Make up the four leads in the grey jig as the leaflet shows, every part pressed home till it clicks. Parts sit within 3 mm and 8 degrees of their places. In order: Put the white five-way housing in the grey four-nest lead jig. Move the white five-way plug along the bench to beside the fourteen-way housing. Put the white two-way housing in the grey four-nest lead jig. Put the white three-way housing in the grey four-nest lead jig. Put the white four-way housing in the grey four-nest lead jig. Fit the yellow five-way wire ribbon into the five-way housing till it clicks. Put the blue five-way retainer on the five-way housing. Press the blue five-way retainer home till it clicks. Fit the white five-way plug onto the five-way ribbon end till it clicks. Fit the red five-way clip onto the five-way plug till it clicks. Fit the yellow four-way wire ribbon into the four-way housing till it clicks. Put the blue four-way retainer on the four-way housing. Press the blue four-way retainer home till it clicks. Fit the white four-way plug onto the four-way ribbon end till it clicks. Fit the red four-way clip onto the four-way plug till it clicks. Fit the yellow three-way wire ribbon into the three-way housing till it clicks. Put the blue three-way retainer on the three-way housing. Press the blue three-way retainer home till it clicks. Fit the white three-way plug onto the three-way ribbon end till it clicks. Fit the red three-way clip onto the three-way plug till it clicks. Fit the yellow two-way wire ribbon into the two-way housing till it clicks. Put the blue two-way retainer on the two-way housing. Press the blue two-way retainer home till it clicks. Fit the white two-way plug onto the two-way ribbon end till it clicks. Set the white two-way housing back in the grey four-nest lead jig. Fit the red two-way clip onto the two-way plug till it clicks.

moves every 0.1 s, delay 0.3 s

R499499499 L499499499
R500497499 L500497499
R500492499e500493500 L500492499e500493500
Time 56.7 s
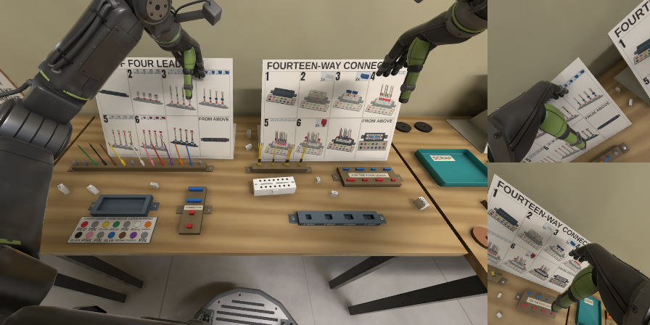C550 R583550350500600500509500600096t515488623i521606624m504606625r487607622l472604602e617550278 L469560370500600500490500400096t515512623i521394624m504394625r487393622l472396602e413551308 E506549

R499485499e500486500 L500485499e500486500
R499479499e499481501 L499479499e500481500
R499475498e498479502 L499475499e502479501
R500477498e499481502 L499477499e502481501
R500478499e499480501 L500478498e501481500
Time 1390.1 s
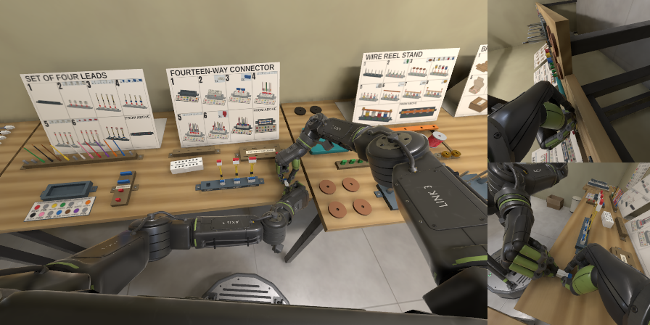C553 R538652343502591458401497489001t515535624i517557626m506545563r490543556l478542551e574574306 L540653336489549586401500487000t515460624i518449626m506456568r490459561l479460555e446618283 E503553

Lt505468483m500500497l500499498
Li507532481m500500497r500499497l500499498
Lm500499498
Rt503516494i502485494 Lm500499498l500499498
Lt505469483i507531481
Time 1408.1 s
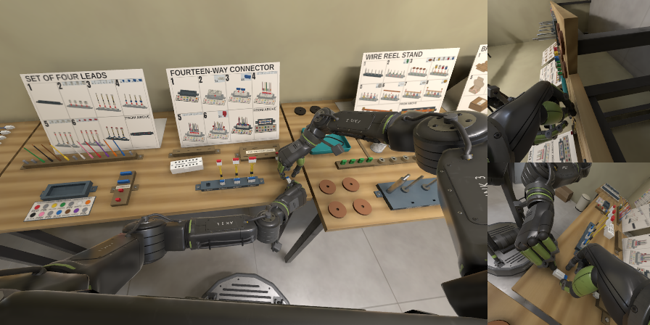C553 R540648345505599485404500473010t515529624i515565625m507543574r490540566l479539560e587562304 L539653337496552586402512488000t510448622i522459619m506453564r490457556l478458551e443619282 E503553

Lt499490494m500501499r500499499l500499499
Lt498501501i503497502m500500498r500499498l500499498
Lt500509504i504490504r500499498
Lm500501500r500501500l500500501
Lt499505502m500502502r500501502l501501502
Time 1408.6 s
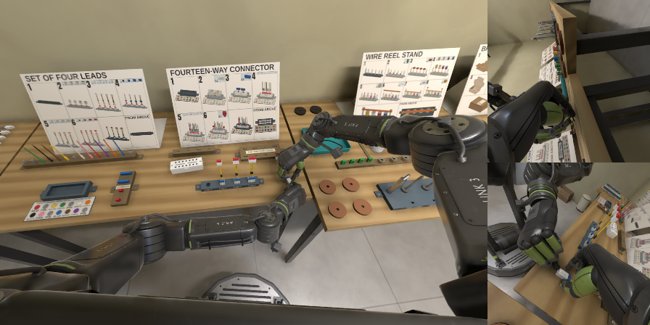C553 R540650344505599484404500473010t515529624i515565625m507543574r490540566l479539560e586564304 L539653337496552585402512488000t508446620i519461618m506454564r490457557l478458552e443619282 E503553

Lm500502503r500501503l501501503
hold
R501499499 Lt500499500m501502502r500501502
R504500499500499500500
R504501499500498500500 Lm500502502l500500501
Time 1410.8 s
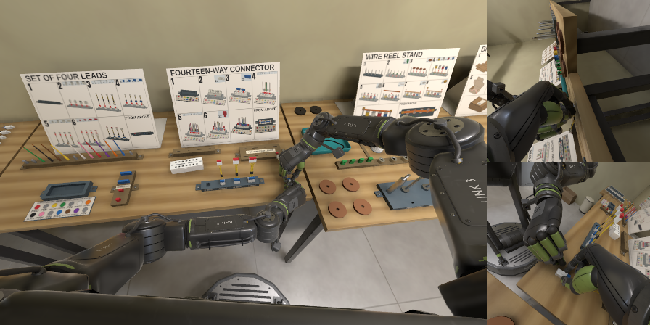C553 R541651344505599484405500470000t515536624i516558625m507543574r490540566l479539560e586565305 L539653338495552586402512487000t508455624i521456619m506456567r490459560l478459555e443619282 E503553

Rt500505498i500495498m500500497l500501498
R500500499t500506498i500495498m500500497r500501498l500501498 Lt501499500
Rt501506498i501495498m500500497r500501498l500501498
Rt500506498i501494498m500500497r500501498l500501498
Rm500500497r500501497l500501498
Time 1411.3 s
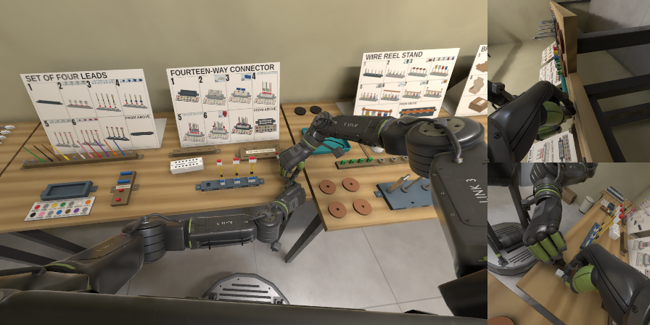C553 R541651344505599484405500470000t516541623i517554624m507544568r490540561l479540555e586565305 L539653338495552586402512487000t508455624i521456619m506456567r490459560l478459555e443619282 E503553

Rm500501498l500501498 Lt501498500
Rm500501498
Rr499501499 Li500496503
hold
hold
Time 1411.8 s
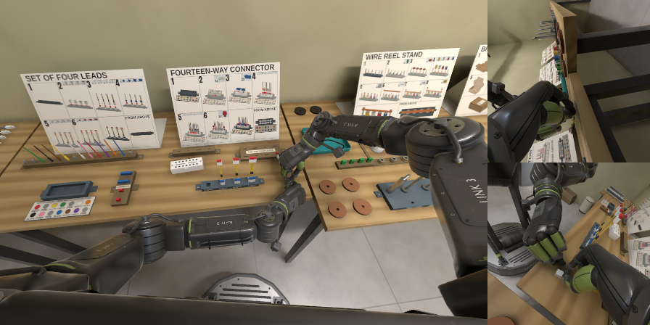C553 R541651344505599484405500470000t516542623i517554624m507544564r490542557l478541552e586565305 L539653338495552586402512487000t508456625i521456619m506456567r490459560l478459555e443619282 E503553

R500497499r500501499l500500499 Li501496502
R500495499t500503499i500496499m500500501r500500501l501500500
Rt500495500i500504500m500499505r500499504l500499501
R499498499t500488501i499510501m499499509r500498509l500499505
R499498499t500487502i499512502m500499505l501498507
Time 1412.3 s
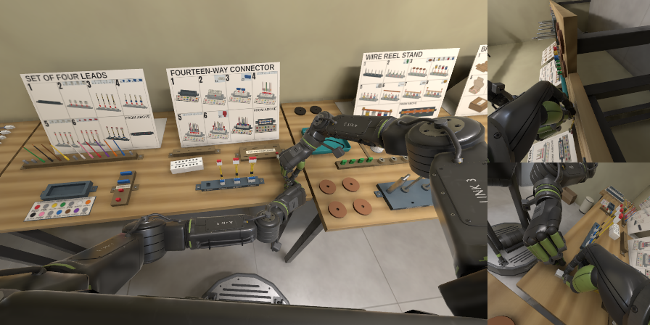C553 R542650344505599484405500470000t515542623i517553624m507545563r490543556l478542551e586564305 L539653338495552586402512487000t508456625i521457620m506455567r490459560l478459555e443619282 E503553

Rm500500502l501498506
Rm500500502r500500502
Ri499501500m500499503
Rm500500502l500500501
Rm500500502
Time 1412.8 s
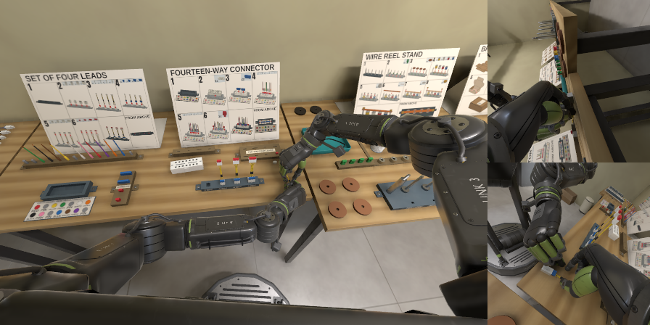C553 R542649344505599484405500469009t515530624i516564626m507544570r490541565l479539558e586564304 L539653338495552586402512487000t508456625i521457620m506455567r490459560l478459555e443619282 E503553

L500500498
L500499494
L499496489500502500500
L497493484500506502500
L495490481501509504500
L494489480501511504500
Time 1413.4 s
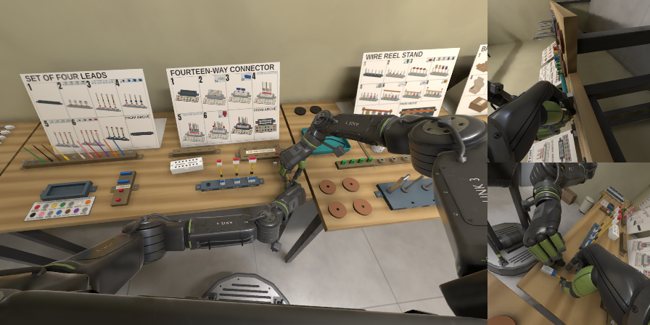C553 R542650344505599484405500470011t515528625i515566626m507543574r490541566l479539560e586564304 L539653336496552585402512488000t508456625i521455621m506455567r490459560l478459555e442619282 E503553

L494489479501512504500
L493490479502513505500i500499500
L493490480501512505500
L495491485501509504500i499500500
L496494489501507503500
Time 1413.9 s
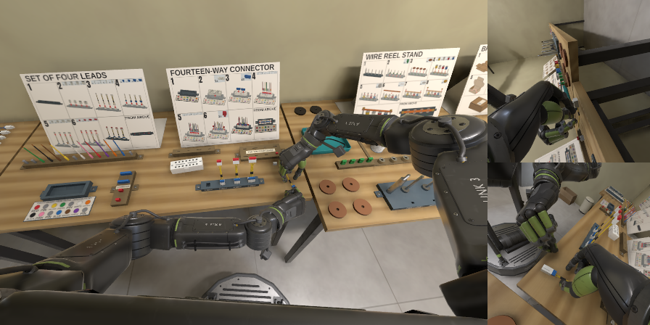C553 R542649344505599484405500470011t515528625i515566626m507543574r490541566l479539560e586563304 L537648327506551586400506504000t508456625i522453622m506455567r490459560l478459555e435616285 E503553

L498497493500504501500
hold
hold
hold
hold
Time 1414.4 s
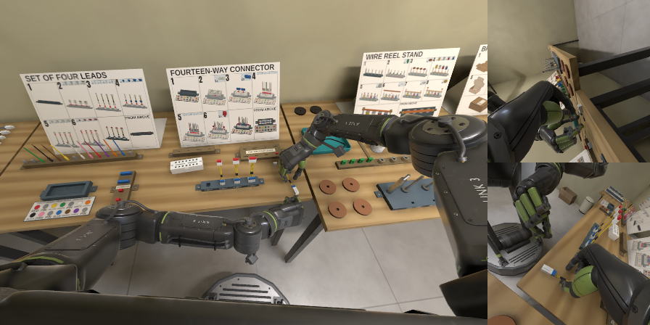C553 R542649344505599484405500470011t515528625i515566626m507543574r490541566l479539560e587563304 L535645320517550585402499520000t508456625i521453621m506455567r490459560l478459555e429612288 E503553

hold
L500498500
Le501497504
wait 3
Lt505492498i499490503m500501501
Lt522493499i500478505m500504514r500502504l501501501
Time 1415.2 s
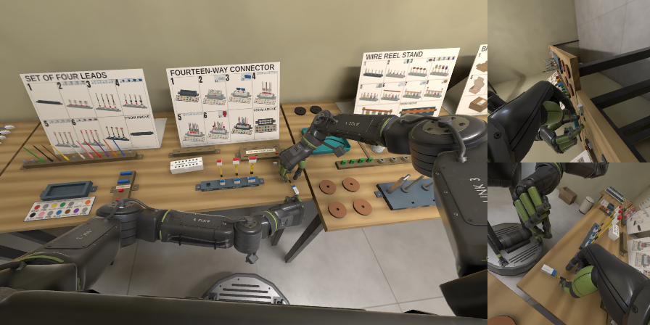C553 R542649344505599484405500470011t515528625i515566626m507543574r490541566l479539560e587563304 L536644320517550585402499520000t508456625i521453621m506455567r490459560l478459555e429611289 E503553

Lt542482489i503450502m498480548r499497533l501502515
Lt546467473i506426484m498428554r494460558l494486541
Lt528457460i507434473m499396521r490405538l484444544
Lt504459459i505460475m500417489r491402502l480419514
Lt498475473i502483486m501462481r499438478l486435489
Lt500490486i499498499m500492494l495472484
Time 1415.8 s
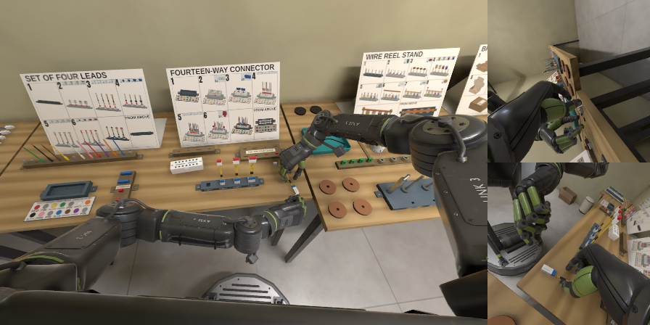C553 R542649344505599484405500470011t515528625i515566626m507543574r490541566l479539560e587563304 L536644320517550585402499520005t549437614i523401624m504435618r489455597l480461574e429611289 E503553

Lt500504504i493520517m500521513r502505504l499494495
Lt497520513i490553528m499569515r503549521l501516510
Lt485534514i492579521m501596481r506591501l511558512
Lt473543503i497569507m502574454r507587461l517577482
Lt471537494i501543496m502532455r504549451l514556461
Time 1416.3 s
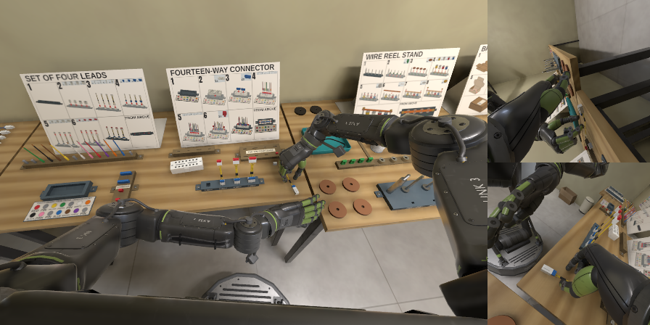C553 R542649344505599484405500470011t515528625i515566626m507543574r490541566l479539560e587563304 L536644320517550585402499520022t558399575i525366605m504358612r483359601l459380588e429611289 E503553

Lt479525493i501514497l509520464
Lt490512496i500503499m501501493l503503486
Lt496503497i499498501r500500494l501500495
Lt500500502i499495502
Lt499502518i498482504
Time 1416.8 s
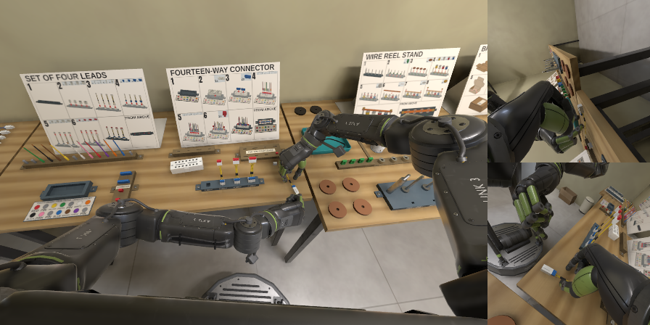C553 R542649344505599484405500470011t515528625i515566626m507543574r490541566l479539560e587563304 L536644320517550585402500520000t526452584i518451625m506456577r490460572l477460566e429611289 E503553

Lt497520538i498468503
Lt494544539i498458500l501500499
Lt494554522i499463496
Lt497535505
Lt499518497i501488496
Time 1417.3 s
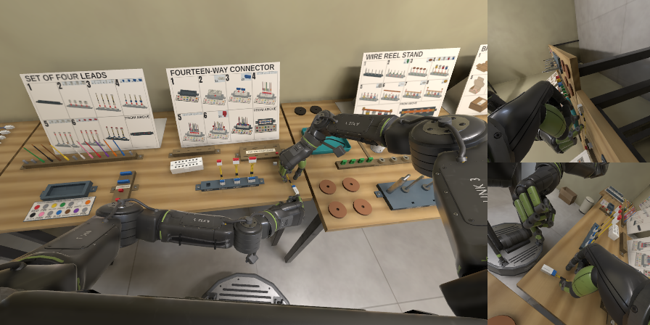C553 R542649344505599484405500470011t515528625i515566626m507543574r490541566l479539560e587563304 L536645320517550585402499520008t520464611i515426629m507457574r490460567l478460561e429611289 E503553

hold
Li500497499
hold
hold
hold
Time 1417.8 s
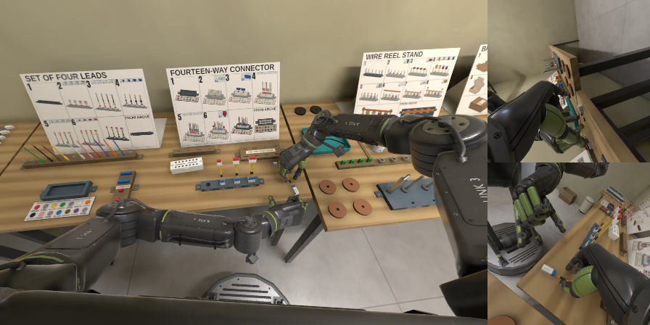C553 R542649344505599484405500470011t515528625i515566626m507543574r490541566l479539560e587563304 L536644320517550585402499520069t515511623i516398625m507457574r490460566l478460560e429611289 E503553

R499491502 Lt500484501i500511501
R498484506501500500500 Lt500483502
R496483508506502501500 Lt500485501i500513501
R494487508510503502500 Lt500488500i500513500
R493492508513504502500 Lt500488500i500513500
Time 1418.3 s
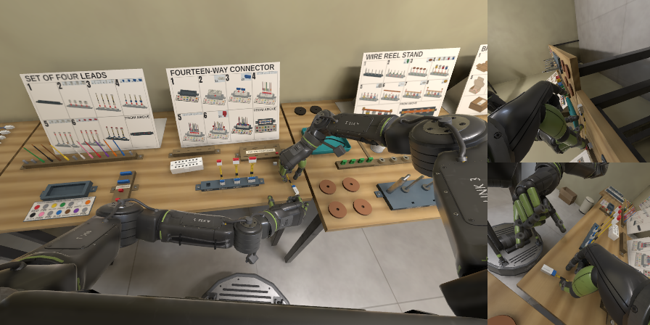C553 R542648344505599484405500469011t515528625i515566626m507543574r490541566l479539560e587563304 L536645320517550585402499520066t515508624i515398625m507457574r490460566l478460560e429611289 E503553

R492496507516505503500 Lt500487500i500511500
R493497507517505503500 Lt500489500i500512500
R492498507517505503500 Lt500491500i500512500
R492498507517505503500 Lt500492500i500512500
R492498507517505504500 Lt500498500i500505500
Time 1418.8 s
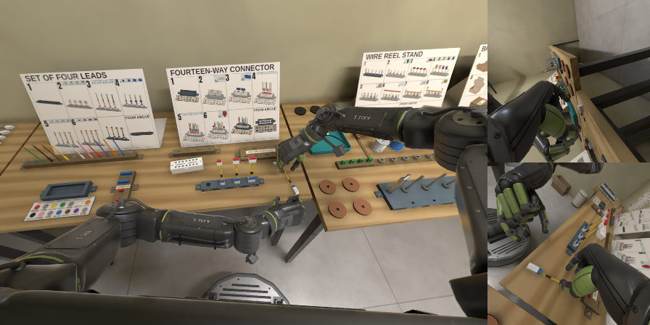C553 R538643351501600507403502477011t515528625i515566626m507543574r490541566l479539560e595556301 L536644320517550585402500520029t515483625i515421625m507457574r490460566l478460560e429611289 E503553

R492499508517504504500 Lt500496500i500504500
R492500507517504503500 Lt500498499i500503499
R492499507516505503500 Lt500492498i501509498m500500498r500500498l501500498
R492498507515505503500 Lt500497499i500503499m499500500r500500499l501501499
R493499505512503502500 Lt500494499i500505499m500500499r500500498l501500499
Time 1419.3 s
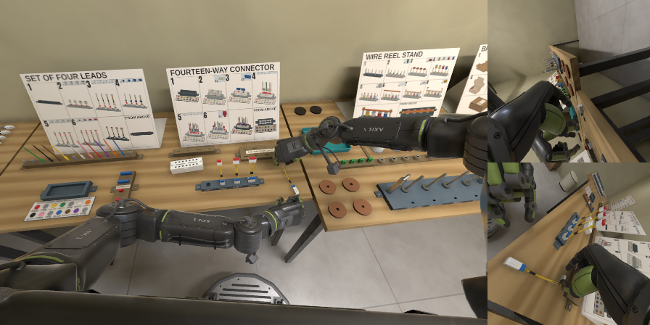C553 R534643357496593538401502486011t515528625i515566626m507543574r490541566l479539560e601555297 L536645320517550585402499520014t515474625i515434626m507457574r490460566l478460560e429611289 E503553

R495499503509502502500 L500500499500499500500t500504501i499496501m500500501r500500501l500500501
R497499501505501501500 L505501502500495500500t500499500i500501500r500499500l500500501
L510503505499490500500t500503501i500495501r500500501
L514504506499487500500i500497501
L515505507499485500500
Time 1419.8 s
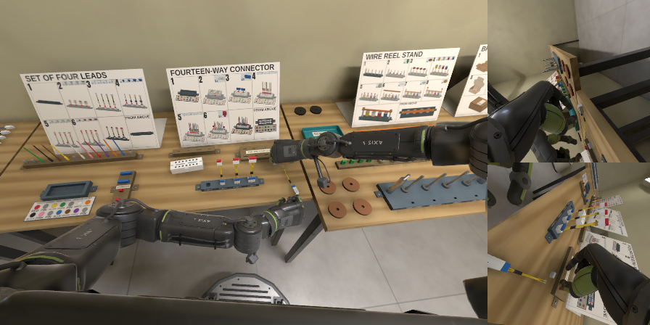C553 R531642361496582557400500493011t515528625i515566626m507543574r490541566l479539560e602556296 L536645320516550585402499518008t515470624i515438625m506457574r490460565l479461559e431612289 E503553

L515505508499485499500
L515505507499485499500
L514504507499485500500
L514504507499485500500
L511503506499488500500
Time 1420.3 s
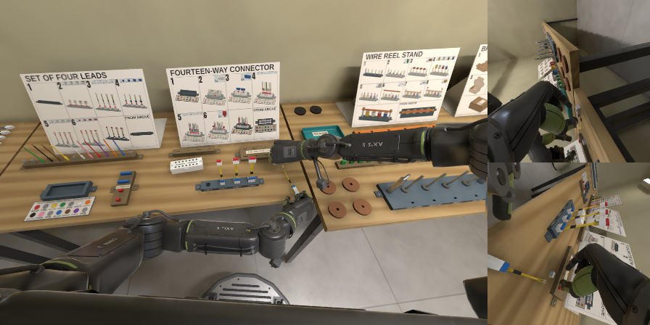C553 R531642361496582558400500493011t515528625i515566626m507543574r490541566l479539560e602556296 L543648325494552585400500492011t515472624i515435626m506457574r490460566l479461560e448619282 E503553

L508502504500491500500
L504501502500495499500
hold
L499498499500500500500
Le500497504
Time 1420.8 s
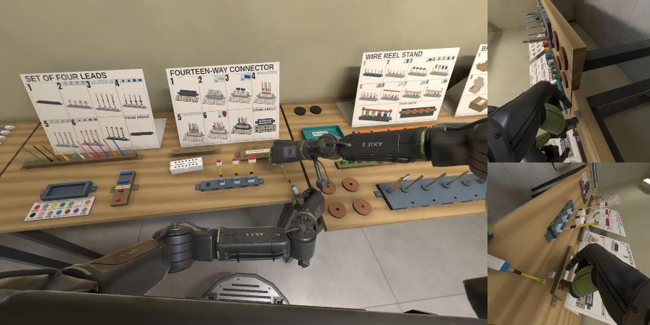C553 R529640362495582558400500492011t515528625i515566626m507543574r490541566l479539560e601554298 L548649329474554580405500470011t515472624i515435626m506457574r490460566l479461560e462617278 E503553

hold
R499499499 L499499500
hold
hold
hold
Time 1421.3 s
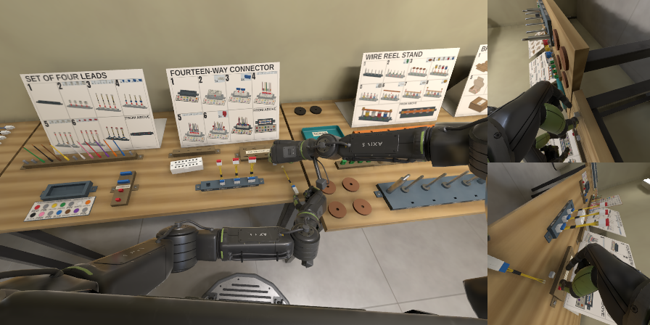C553 R530642361496582558400500493011t515528625i515566626m507543574r490541566l479539560e601556297 L549651328475554580405500470011t515472624i515435626m506457574r490460566l479461560e462619278 E503553

L499499499
hold
L498500499
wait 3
L498499501
L497501504
L496502505
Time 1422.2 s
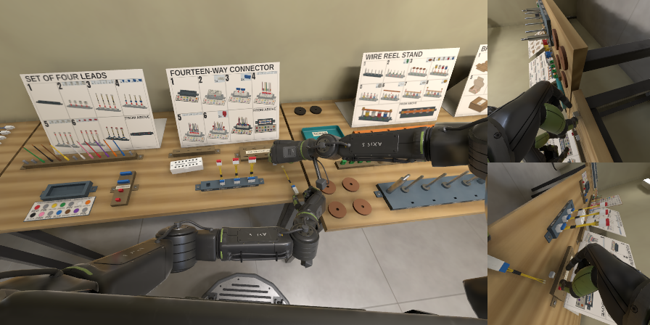C553 R529640362495582558400500492011t515528625i515566626m507543574r490541566l479539560e601554298 L547649329474554580405500469011t515472624i515435626m506457574r490460566l479461560e461617279 E503553

L496502505e498495509
L497501505e498493512
L497501506e498494510
L496501505
L496501504
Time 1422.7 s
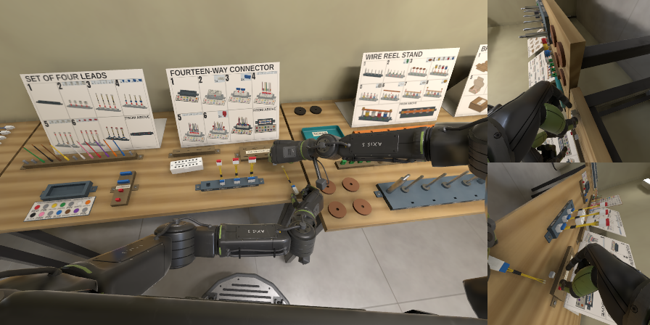C553 R529640362495582558400500492011t515528625i515566626m507543574r490541566l479539560e601554298 L546650332474554580405500469011t515472624i515435626m506457574r490460566l479461560e460615282 E503553

L498501502
hold
hold
hold
hold
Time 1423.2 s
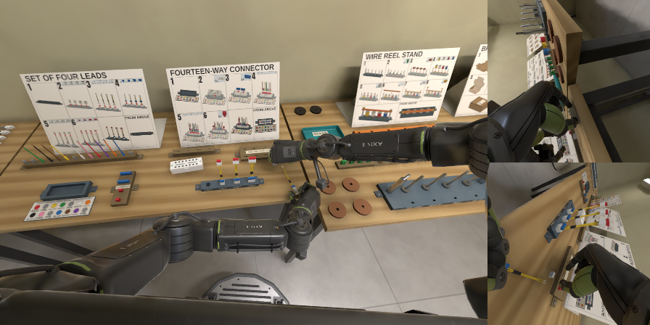C553 R530642361496582558400500493011t515528625i515566626m507543574r490541566l479539560e601556296 L546653333475554580405500470011t515472624i515435626m506457574r490460566l479461560e460616283 E503553

L500498500
L501498500
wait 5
Lt500494500i500506500
hold
Lt500495500i500506500
Lt500497499i501504499
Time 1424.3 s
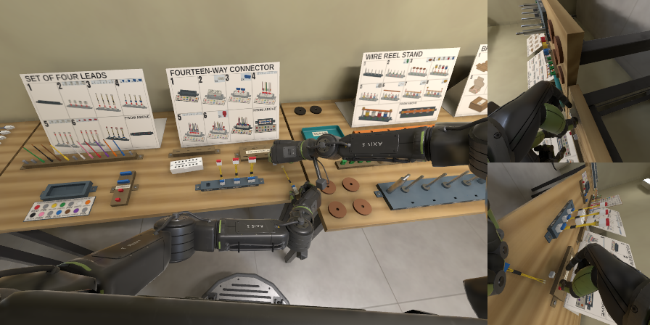C553 R529640362495582558400500492011t515528625i515566626m507543574r490541566l479539560e601554298 L546651334474554580405500469011t515472624i515435626m506457574r490460566l479461560e460614283 E503553

Lt500492498i501509497m500500498r500499498l500500498
Lt501489497i502511496m500500497r500500497l501500497
Lt501489497m500500497r500500497
Lt501490497m500500497r500500497l501499497
Lt501491497i501509497m500500497r500500497
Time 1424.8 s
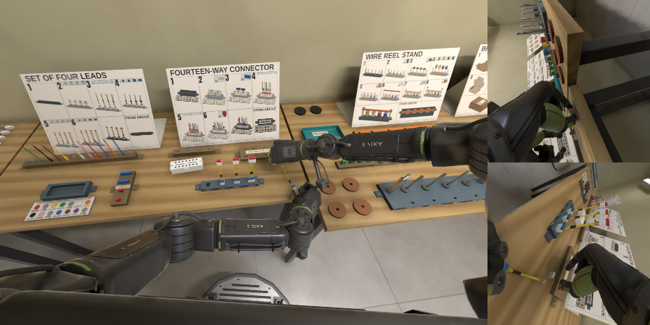C553 R529640362495582558400500492011t515528625i515566626m507543574r490541566l479539560e601554298 L546651334474554580405500469002t515466624i516442625m506457573r490460565l479461559e460614283 E503553

Lt501492497i501508497m500500497r500500497l500500498
Lt501493498i501507498m500500497r500500497l500500498
Lm500500497l500500498
Lt501491497i501509497m500500497r500499497l500499498
Lm500500497l500499498
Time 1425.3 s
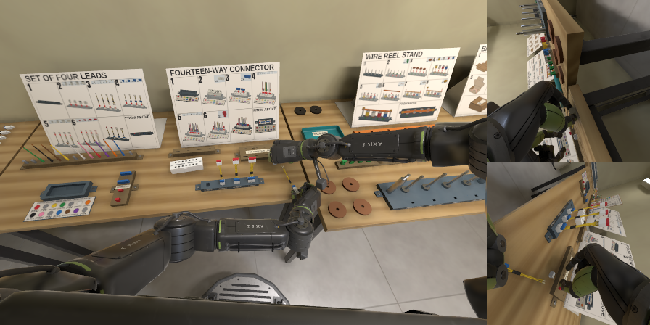C553 R529640362495582558400500492011t515528625i515566626m507543574r490541566l479539560e601554298 L546651334474554580405500469001t515465624i516442625m507456569r490460561l479460555e460614283 E503553

Lt501492498i501508498m500500497
Lm500499498r500499499l500499499
Ll500499499
Lt501494498i501507497r499498499
Lt501496499i501505498m500500501r499499500
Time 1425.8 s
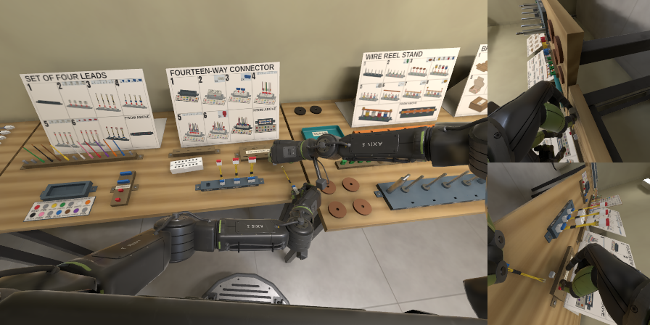C553 R529640362495582558400500492011t515528625i515566626m507543574r490541566l479539560e601554298 L546651334474554580405500469001t515465624i516442625m507456564r490459557l478459552e460614283 E503553

L499498499t500497499i500502499m500500502r500500502l501501502
L499497497t501495499i501504499m500501503r500501503l501501503
L498496495500501500500t501493498i501506498r500500502l501501502
L497496494t501492498i501508498m499500500r500499499l500500499
L496496493500502500500m500499498
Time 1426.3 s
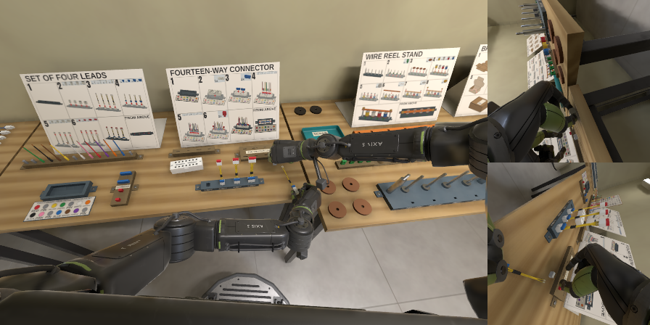C553 R529640362495582558400500492011t515528625i515566626m507543574r490541566l479539560e601554298 L546651334474554580405500469003t515466624i516442625m507455564r490458557l478458551e460614283 E503553

L494496491501504499500
L493497489501506499500t500494498
L492497488500506499500t501495499i501505498
L492497489500506499500t501496499i501504499m500501502r500501501l500500501
L492497489500507499500t500497499i500503499m500501503r500501502l501500502
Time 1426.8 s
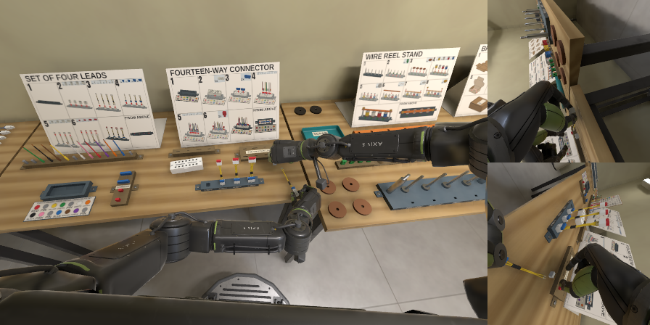C553 R529640362495582558400500492011t515528625i515566626m507543574r490541566l479539560e601554298 L544649331477554581404501473002t516465624i516442626m507455564r490457557l478459552e457615283 E503553

L493497489500507499500i500503499m500501503r500501503l501501502
L492497489500506500500m500500503l501501502
L492497489501506500500
L493497490501506499500t501494498i501506498m500500501
L495497492500504499500t501493498i501507498m500500499r500500499l500499499
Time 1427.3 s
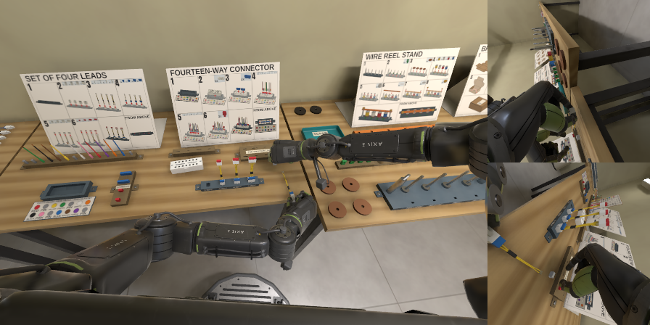C553 R530642361496582558400500493011t515528625i515566626m507543574r490541566l479539560e601556296 L542650324489554584401502486002t515466624i516442626m507456567r490458559l479459554e448618284 E503553

L497498496t501493498m500500497r500499498
L499499498500501500500t501492498i501508497r500499497l500499498
Lm500500497l500499498
Lr499499498
Lt501491498m500499498r499499498l500499499
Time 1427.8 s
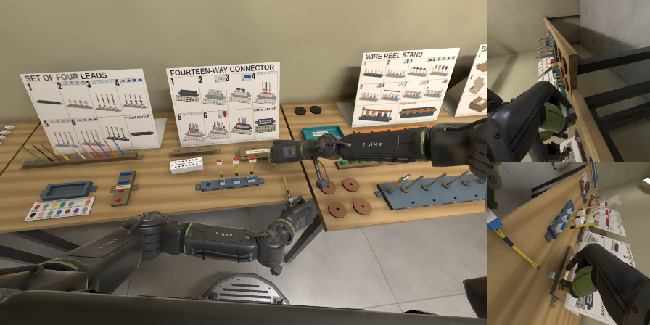C553 R530642361496582558400500493011t515528625i515566626m507543574r490541566l479539560e602556296 L540649320497553585400503494002t516466624i516442625m507456567r490458559l479459554e442617284 E503553

Lt501490497i501509497l500500499
R499502500 Lm500499499
R498507502 Lt501491497
R498512504500501499500
R498512504
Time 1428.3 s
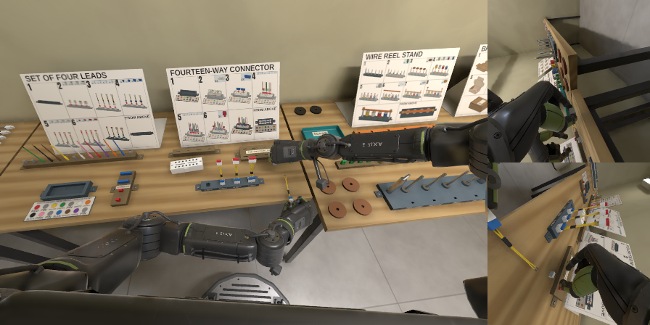C553 R530642361496582558400500493011t515528625i515566626m507543574r490541566l479539560e601557296 L540649320497553585400503495002t516465624i516442625m507455564r489457556l478458551e442617284 E503553

R499511503
R499509502
R499508500
R499507500
R498504500
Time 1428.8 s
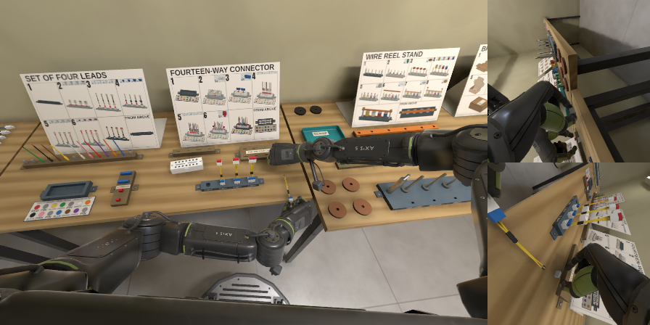C553 R530648363497582558400501494011t515528625i515566626m507543574r490541566l479539560e600562297 L540649320497553585400503495002t516465624i516442625m507455563r489457556l478458551e442617284 E503553

R499501499
hold
hold
R499499499
hold
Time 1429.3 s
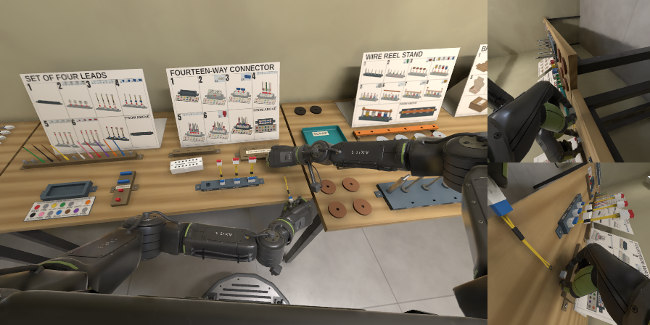C553 R530652363497582558400500494011t515528625i515566626m507543574r490541566l479539560e599566297 L540649320497553585400503495002t516465624i516442625m507455563r489457556l478458551e442617284 E503553

hold
R499500499
R498502499
hold
hold
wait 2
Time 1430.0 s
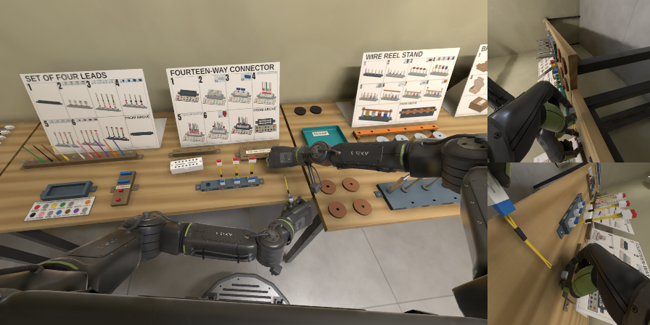C553 R530653363497582558400500494011t515528625i515566626m507543574r490541566l479539560e599566297 L540649320497553585400503495002t516465624i516442625m507455563r489457556l478458551e442617284 E503553

hold
Rt500506500i501494500
hold
Rt500501500i500498500
Rt500509497i501490497m500500499r500500499l500500499
Rt500506498i501493498m500500497r500500497l501500497
Rt500505499i501495499
Rt501505499i501495499m500500497r500500497l501500497
Rm500500497r500500497
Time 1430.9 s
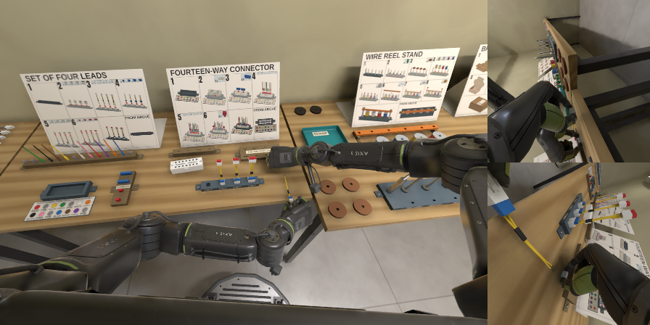C553 R530653363497582558400500494003t515533624i516560625m507543574r490541566l479539560e599567297 L540649320497553585400503495002t516465624i516442625m507455563r489457556l478458551e442617284 E503553

Rm500500497l500501498
Rt500504499i500496499m500500497r500501498
Ri500497499
hold
hold
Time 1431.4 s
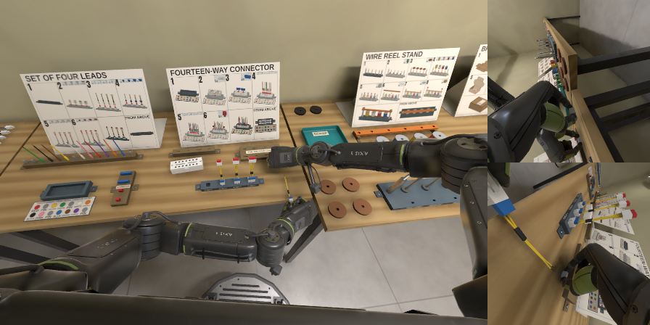C553 R530653363497582558400500494002t515534624i516559625m507544569r490540561l479539555e599567297 L540649320497553585400503495002t516465624i516442625m507455563r489457556l478458551e442617284 E503553

Rt501503499m500500501
hold
hold
R499495499t500504499
R499492499500501500500
R500491499498503501500
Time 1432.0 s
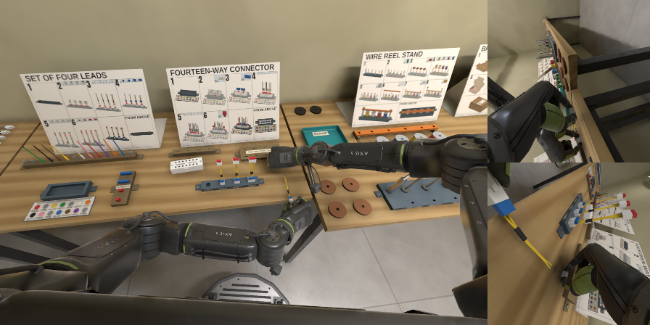C553 R530653363497582558400500494003t516534624i516559625m507544568r490541560l479540555e599567297 L540649320497553585400503495002t516465624i516442625m507455563r489457556l478458551e442617284 E503553

R500493499496506503500
R500494500493509505500
R501497500491511506500i501496498m500500499
R501498501490512507500
R501498501490513507500t501505499i501495499
